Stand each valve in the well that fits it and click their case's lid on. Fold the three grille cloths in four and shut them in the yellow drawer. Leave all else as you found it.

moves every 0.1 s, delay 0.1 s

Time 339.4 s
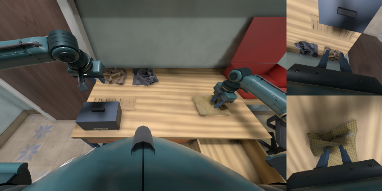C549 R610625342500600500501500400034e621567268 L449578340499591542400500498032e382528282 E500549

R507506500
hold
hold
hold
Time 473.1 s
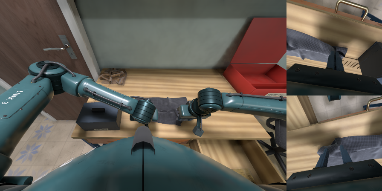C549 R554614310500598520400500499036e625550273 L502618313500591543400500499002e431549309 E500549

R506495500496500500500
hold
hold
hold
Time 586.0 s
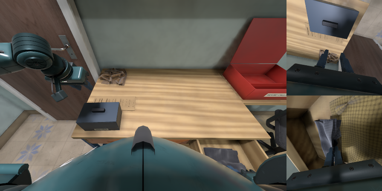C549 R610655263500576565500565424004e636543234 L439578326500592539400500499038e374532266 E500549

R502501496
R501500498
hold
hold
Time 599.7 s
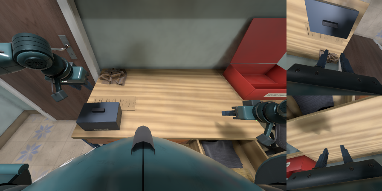C549 R599600311500585552400500500040e607482260 L439578326500592539400500499038e374532266 E500549

R500500500
hold
R499500500500499501500
R497500500501499503500
R495500500501499504500
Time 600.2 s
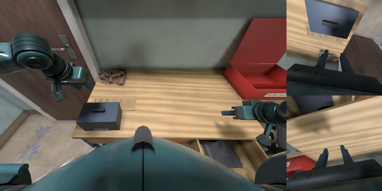C549 R599600311498585552400499499040e608483258 L439578326500592539400500499038e374532266 E500549

R493500500501498506500
R491501500501498507500e515509486
R489501500501497509500e516512485
R486502500501496510500
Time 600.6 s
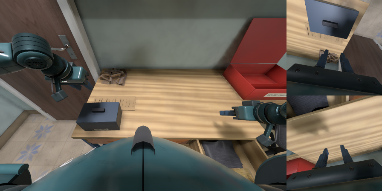C549 R596601310489584553401489496040e614486252 L439578326500592539400500499038e374532266 E500549

R484502500502495511500
R481502500502495511500
R479503500502494511500
R476504501502492511500
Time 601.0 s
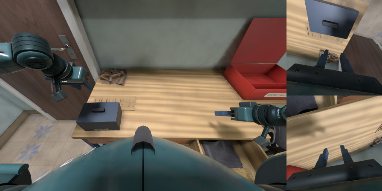C549 R588602310472579554404474489040e625497243 L439578326500592539400500499038e374532266 E500549

R474505501502490510500
R472506502503490509500e520544485
R469506503503489508500e518550487
R466507506503488507500e516554492
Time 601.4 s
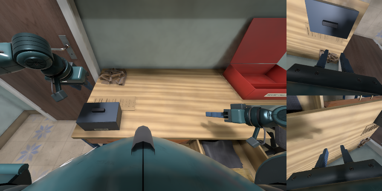C549 R577604311454572551411461475040e633516236 L439578326500592539400500499038e374532266 E500549

R465507508504488505500e511554499
R464507510504488503500e506556506
R463507512504489501500e502555512
R463507514502490499500e497552519
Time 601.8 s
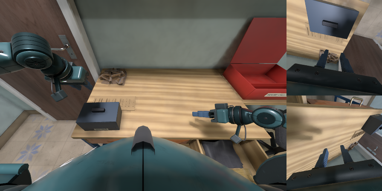C549 R561607315440566545421457457040e636540239 L439578326500592539400500499038e374532266 E500549

R464507516500492497500e492548526
R465507517498495495500e487544532
R468507517496498493500e484536536
R472505519494501491500e481529540
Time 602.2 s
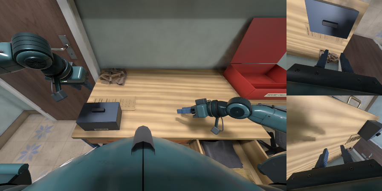C549 R546611322439570538423460450040e631559252 L439578326500592539400500499038e374532266 E500549

R475502520494503489500e478522543
R479499520495506488500e476515543
R483496520497508487500e476507542
R487492520499509487500e476501540
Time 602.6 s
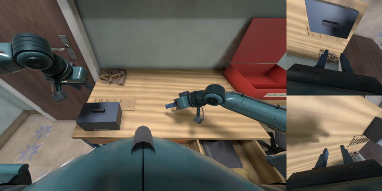C549 R535611330454582535415469458040e621566270 L439578326500592539400500499038e374532266 E500549

R489488520501510488500e476497537
R491486519502510489500e477494533
R493485518504510490500e478492529
R495484516505509491500e480491524
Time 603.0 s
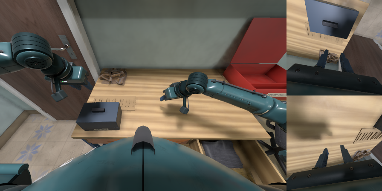C549 R531606339474587541405486471040e611564285 L439578326500592539400500499038e374532266 E500549

R496484513505508492500e483491520
R496486511504507494500e486492516
R497489509504506496500e490493512
R498492505503504497500
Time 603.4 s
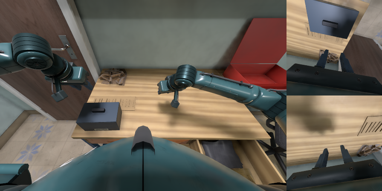C549 R529600344489586549402498482040e604560292 L439578326500592539400500499038e374532266 E500549

R499496502
hold
hold
R499500501 L500500502
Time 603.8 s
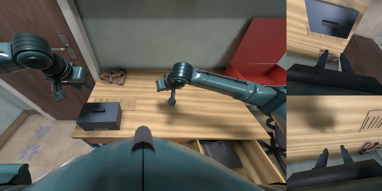C549 R529598345492585551401500484040e603560293 L439578326500592539400500499038e374532266 E500549

R497501503500500500496 L499501504
R492502506500500501500 L498503510501501500500
R487504508500500502493 L497506516502501500500
R481505512500500502500 L495508523503501500500
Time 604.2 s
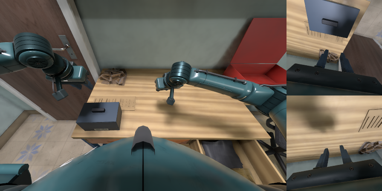C549 R526599347491585551401499484032e601561295 L438579329500592540400500500038e375533267 E500549

R478506515501500502496 L494508529504502500500
R475507517501500503500 L494510531504502500500e504502508
R474507517500500503496 L494510532504502500500e504500508
R474507517500500503500 L494512532504503500500
